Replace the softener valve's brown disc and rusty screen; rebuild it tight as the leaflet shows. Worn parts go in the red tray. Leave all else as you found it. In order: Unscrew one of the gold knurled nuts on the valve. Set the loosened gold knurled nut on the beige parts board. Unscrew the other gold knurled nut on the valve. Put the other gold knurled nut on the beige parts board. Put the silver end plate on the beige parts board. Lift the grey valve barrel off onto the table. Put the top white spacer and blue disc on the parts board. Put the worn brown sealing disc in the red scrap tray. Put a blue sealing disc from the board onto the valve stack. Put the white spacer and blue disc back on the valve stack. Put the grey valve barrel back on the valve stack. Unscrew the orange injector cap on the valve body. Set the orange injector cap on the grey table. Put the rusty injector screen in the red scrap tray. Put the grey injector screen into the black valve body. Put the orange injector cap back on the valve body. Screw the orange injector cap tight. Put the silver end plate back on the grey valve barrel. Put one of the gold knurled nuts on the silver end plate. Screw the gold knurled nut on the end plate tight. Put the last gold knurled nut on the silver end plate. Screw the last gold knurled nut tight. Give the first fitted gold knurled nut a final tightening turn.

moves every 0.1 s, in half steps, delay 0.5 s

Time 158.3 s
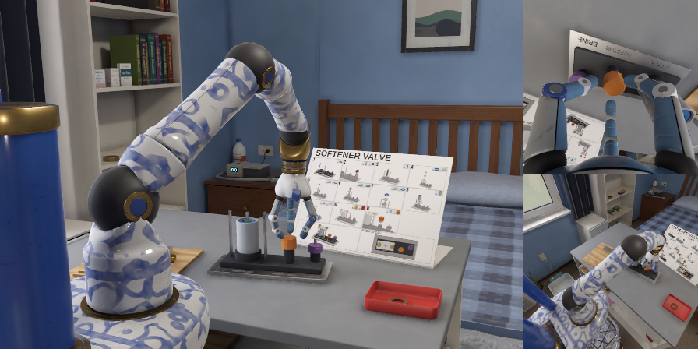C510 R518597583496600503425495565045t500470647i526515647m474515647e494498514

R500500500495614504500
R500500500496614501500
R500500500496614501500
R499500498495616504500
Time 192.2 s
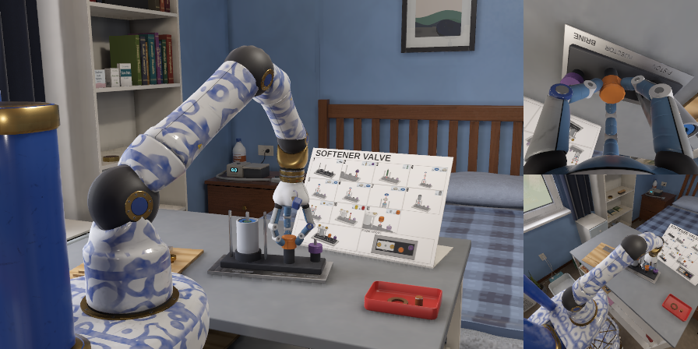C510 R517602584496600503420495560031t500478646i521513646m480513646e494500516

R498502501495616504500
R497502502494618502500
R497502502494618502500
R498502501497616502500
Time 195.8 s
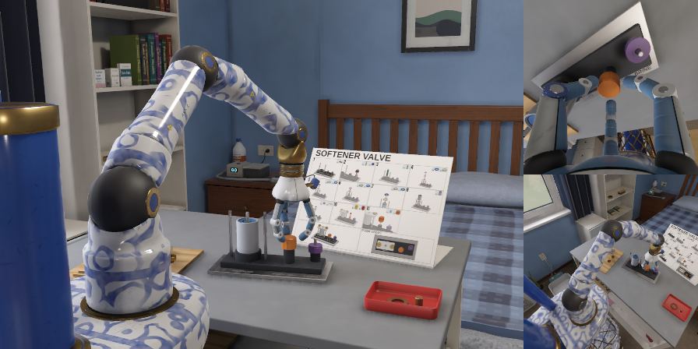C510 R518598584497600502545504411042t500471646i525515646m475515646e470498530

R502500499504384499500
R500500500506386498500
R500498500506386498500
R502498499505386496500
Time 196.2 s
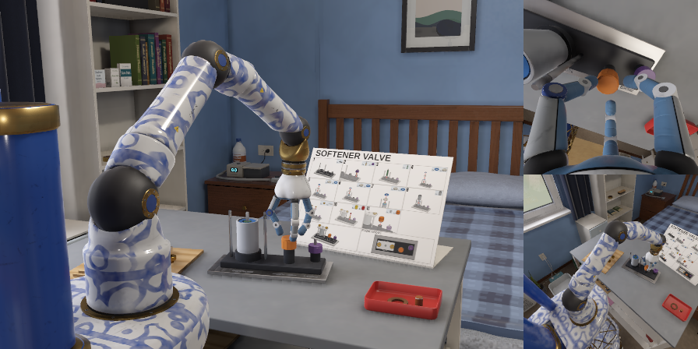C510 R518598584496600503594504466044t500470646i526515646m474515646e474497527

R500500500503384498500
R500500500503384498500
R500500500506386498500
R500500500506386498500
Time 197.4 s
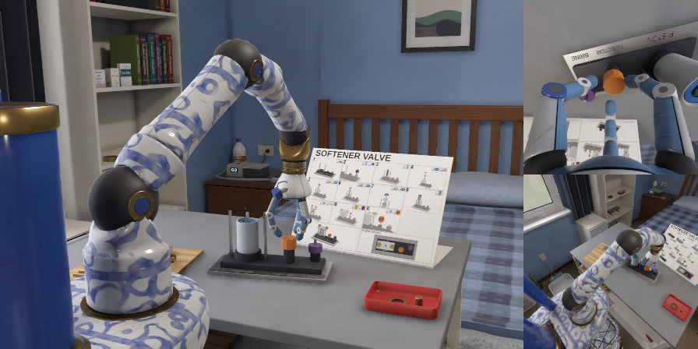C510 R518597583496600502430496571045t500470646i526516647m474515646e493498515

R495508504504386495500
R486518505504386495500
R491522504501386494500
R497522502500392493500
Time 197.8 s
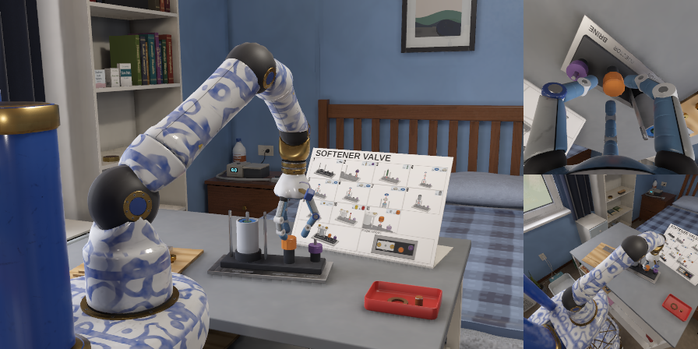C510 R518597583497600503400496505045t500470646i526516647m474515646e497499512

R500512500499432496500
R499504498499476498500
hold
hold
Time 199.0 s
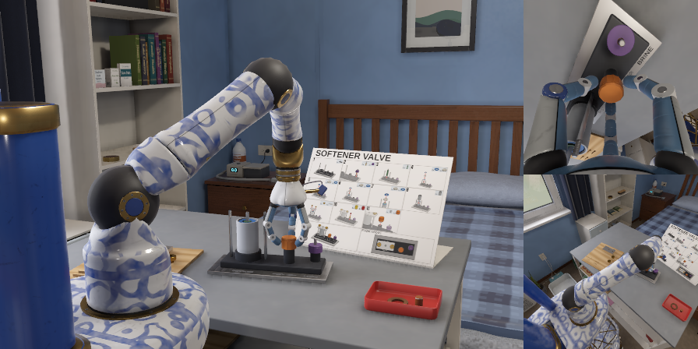C510 R516602584501600501476501403039t500473646i523514647m476514646e504506511

R502500499501554504500t500514493i478487489m520488490
R502500499500592507500t500517492i476487487m522487488
R502500499500612507500
R502498499499616506500i477489488
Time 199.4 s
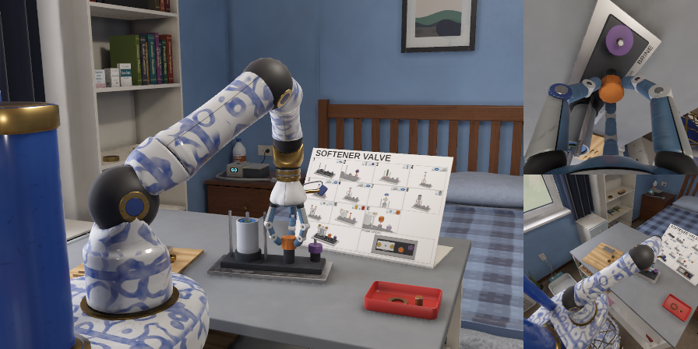C510 R516602584501600500473500404035t500476647i523513647m477513647e504506511

R500498500496616505500t500515493
R500498500495616504500
R499498498495616504500
R499498498495614504500
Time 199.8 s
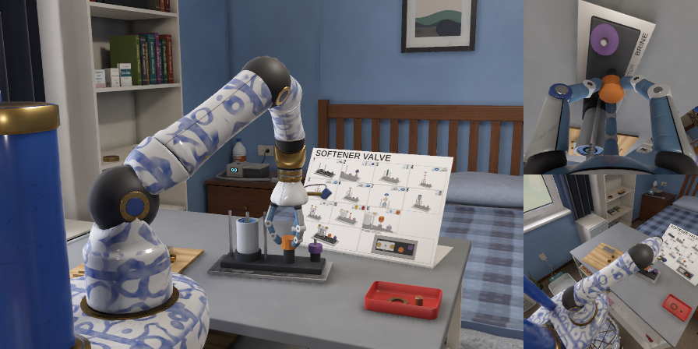C510 R517603584497600502431499427031t500478646i521511646m479513646e502504512

R499498498495614504500
R498498501494616502500
R497498500494616502500i476490488m520486488
R497498500495616504500
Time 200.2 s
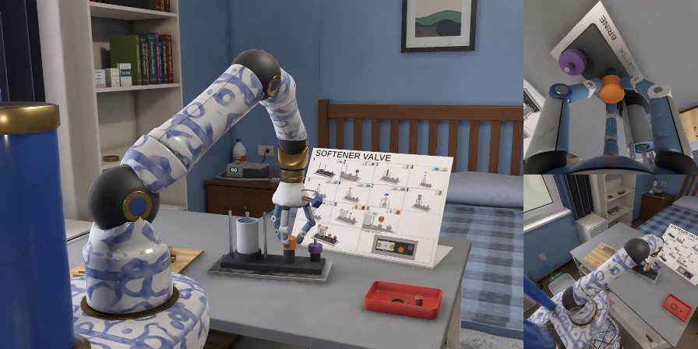C510 R517603584496600503400496505031t500478646i521511646m480513646e496501515

R498498501495616504500
R498500501495616504500
R498500501497616502500
R500498500497614502500
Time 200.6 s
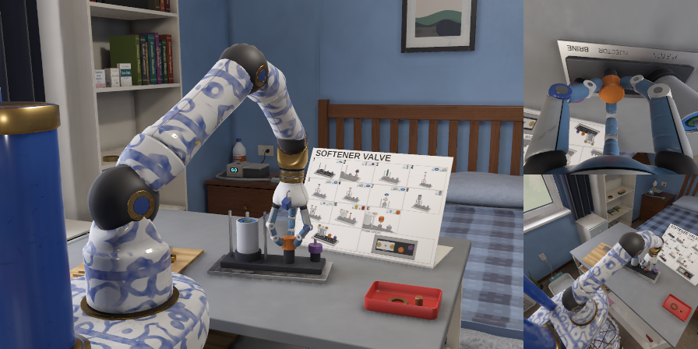C510 R516603584497600502439496579031t500478646i522511646m480513646e490499519

R500498500495614504500
R500498500495616504500
R498498501495616504500
R498500501495616504500
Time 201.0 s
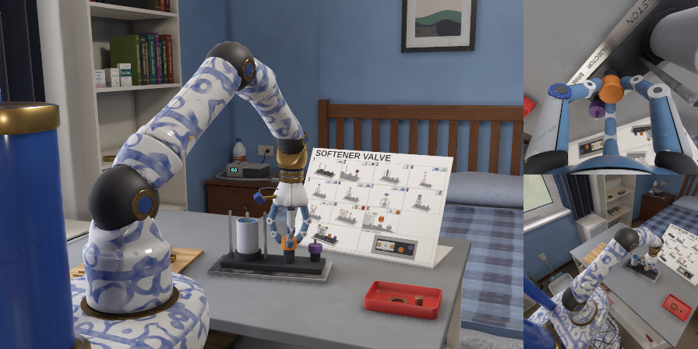C510 R516603584496600503521498598031t500477646i521512647m479511646e484498522

R500498500495616504500
R500498500497616502500
R500498500496616501500e480504513
R498498501494616502500
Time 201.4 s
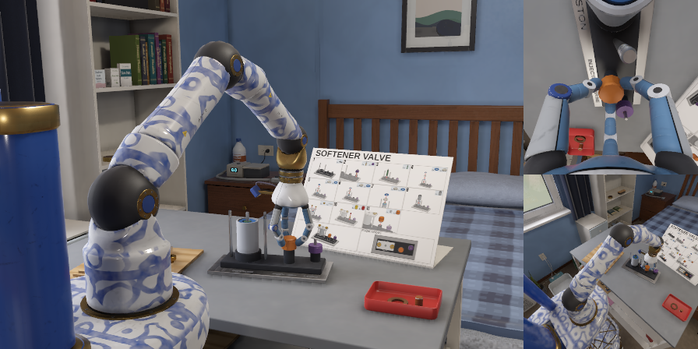C510 R516603584496600503582502557031t500477646i521512647m479511646e480498525

R498500501495616504500i477491488m520489489
R498498501496616501500
R498498501494614499500
R498500501495614496500
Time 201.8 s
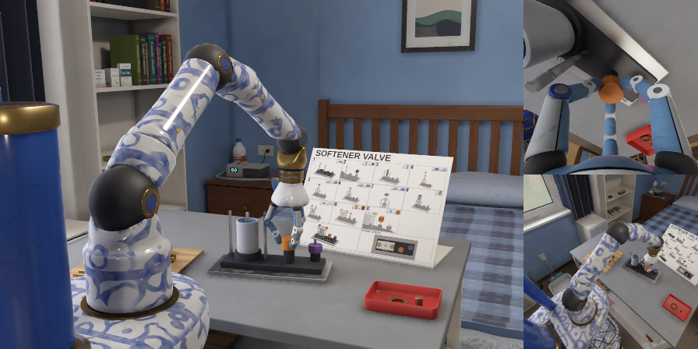C510 R516603584496600503593505464031t500477646i521512646m479511646e473499530

R498498501495616496500
R499498498498608497500
R500498500499568498500
hold
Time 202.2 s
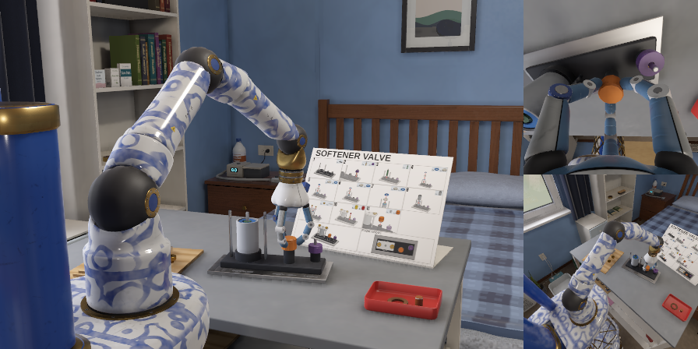C510 R516603585497600503533503406031t500477646i520512646m479512646e467501533

hold
hold
R497498500500498500500t500508497i488495495m511494495
R497498500500496500500t500501500i499500500m501500500
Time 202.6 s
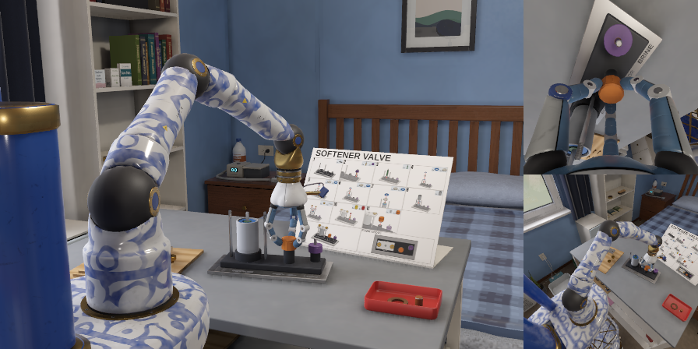C510 R516603585500600501456501410031t500478646i521512646m479512646e461503537

R499498498500496500500t500499500i501500500m499501500
R499500498500494500500t500498500i501501500m499501500
R499500498500490500500t500498499i501501499m498501499
R499498498500480500500t500498500i501501500m498501500
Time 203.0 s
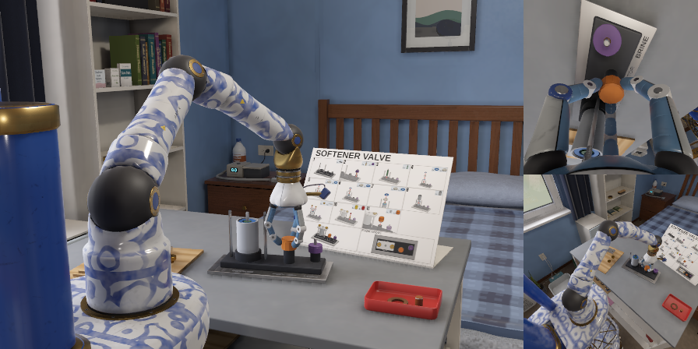C510 R516603585500600501453501412031t500478646i521512646m479512646e461503537

R499490498501444502500t500497500i503502500m497502500
R502482499502408503500t500497500i502501500m498501500
R509476496504388505500t500498500
R512478493505384504500t500499500i501500500
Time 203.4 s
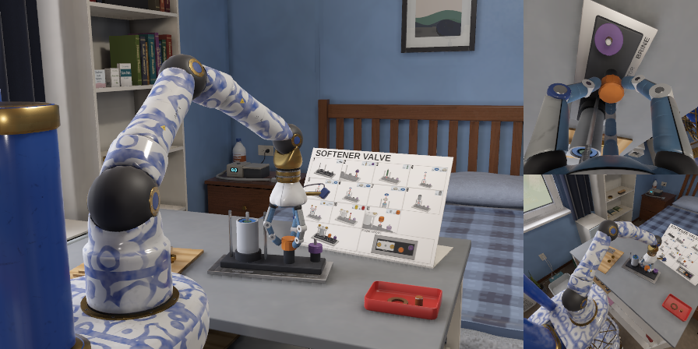C510 R516603585500600501457501410037t500475646i523514647m477513646e461503537

R511484494506386501500t500499501m499501501
R504494499504386499500
R501498502504384499500t500499500
R500500500504384499500t500499500
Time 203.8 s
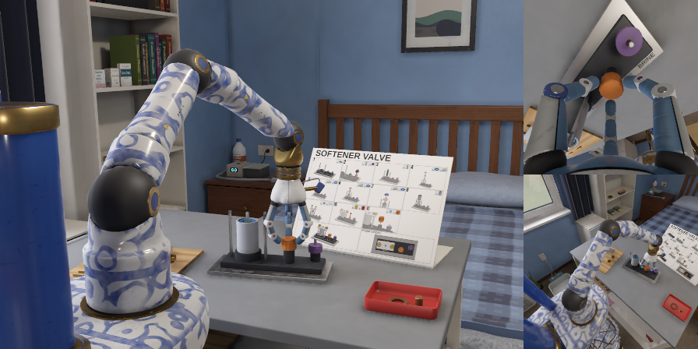C510 R516600584498600502515502401042t500471646i525515647m475514646e466500533

R499500498504386499500
R500500500506384498500
R500498500506384498500
R500498500505386496500
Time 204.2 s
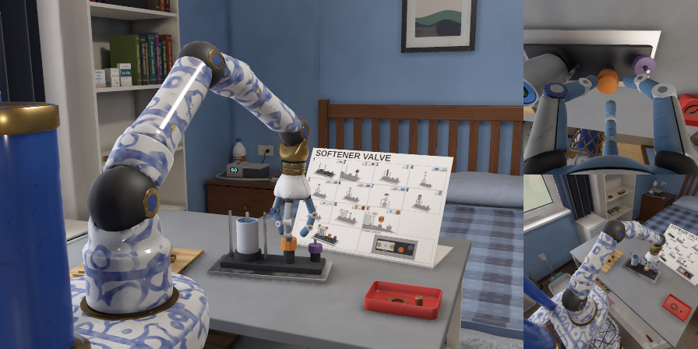C510 R518598584496600503585505447044t500470647i526515647m474515647e473497528

R500500500503386498500
R500500500503384498500
R500500500504384499500
R500500500506384498500
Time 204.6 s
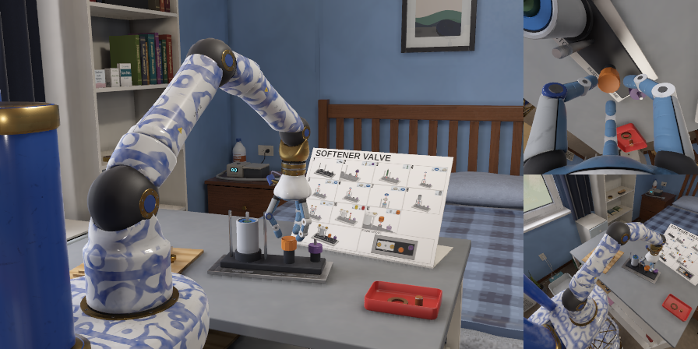C510 R518598583496600503595503530045t500470647i526515647m474515647e478496524

R500500500506386498500
R500500500505386496500
R500500500503386498500
R500498500503384498500
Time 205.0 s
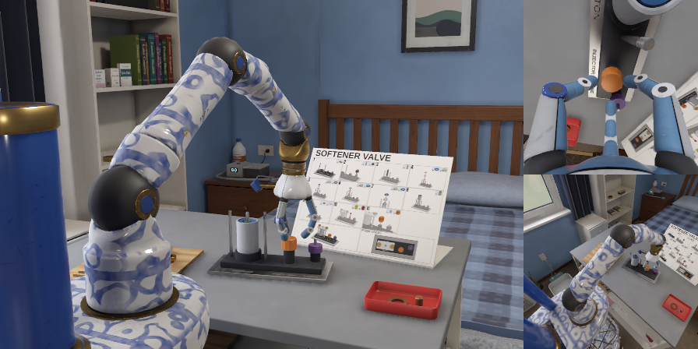C510 R518598583496600503540499592045t500470647i526515647m474515647e484496521

R500498500506384498500
R499500498506386498500
R500500500505386496500
R500500500505386496500
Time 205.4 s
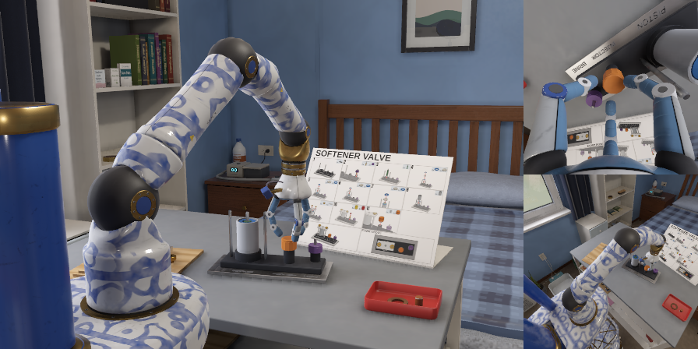C510 R518598583496600503457496590045t500470647i526515647m474515647e489497517

R500500500506384498500
R500502500503384498500
R494508502502386496500
R486518505504386495500
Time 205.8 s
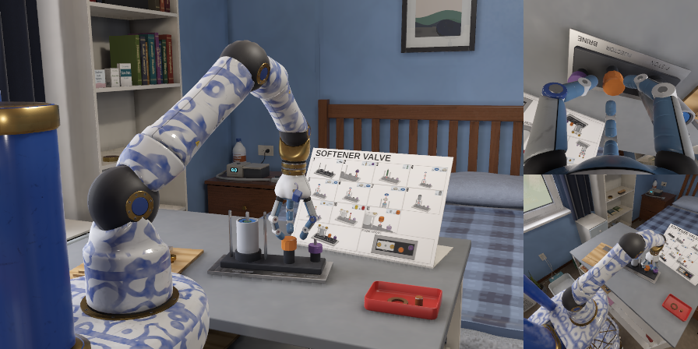C510 R518598583496600503404496526045t500470647i526515647m474515647e495498514

R491522504502384493500
R497522502500392493500
R498514501498432494500
hold
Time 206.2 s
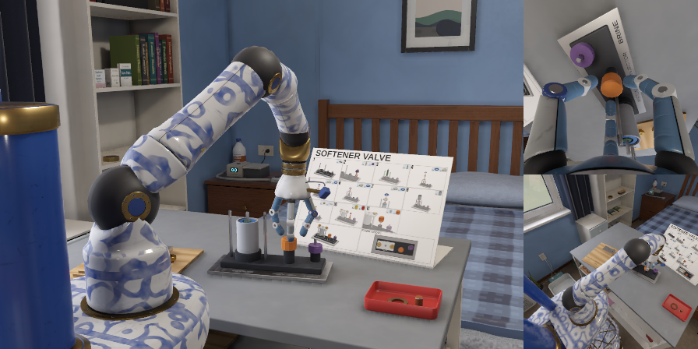C510 R517599584497600502417498444045t500470647i526515647m474515647e500502511

hold
hold
Rt500505500i495497500m505497500
R500500500501502502500
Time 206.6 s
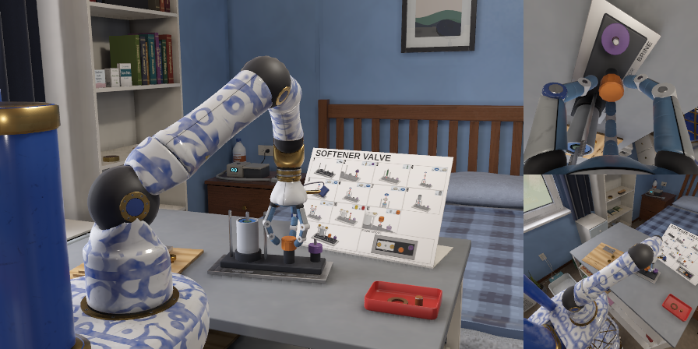C510 R516603584500600500475500403045t500470647i526515647m474515647e503506511

Rt500505500
R502500499500504500500t500505500i499500500m505497500
R500498500500504500500t500505500m501500500
R500500500500504500500t500505498i493496497m507496497
R500500500500506500500t500512494i482490491m517490491
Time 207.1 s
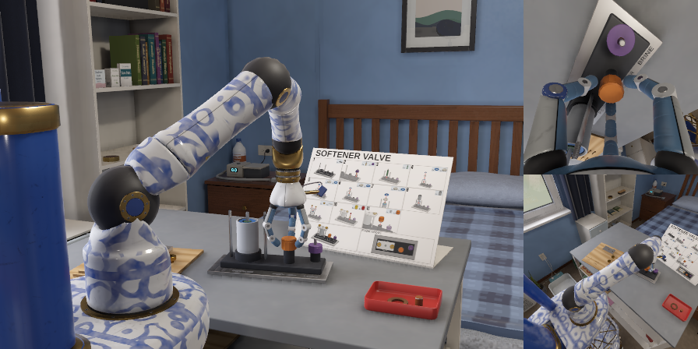C510 R516603584501600500476500403043t500471647i525515647m474515647e503506511

R500500500501516502500t500516492i476487488m522486488
R502498499501554504500i478488488
R502498499500596507500t500516493i478488489
R502498499500616507500t500517492i477487488m523487487
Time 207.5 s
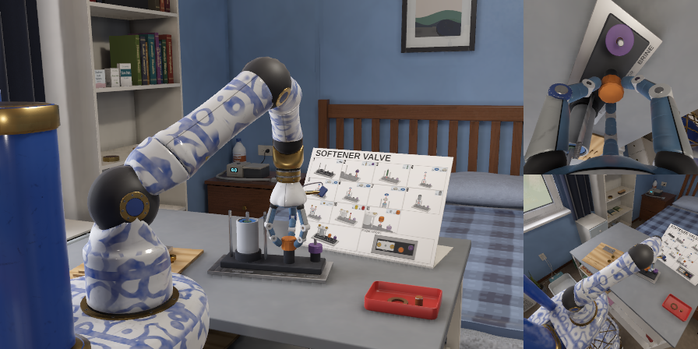C510 R516603584500600501473501404035t500476647i523513647m478513647e503506511

R502498499498618507500t500519490i475485485m526485484
R500498500496618505500t500522489i472484483m529484482
R500498500495618504500
R499498498495620504500
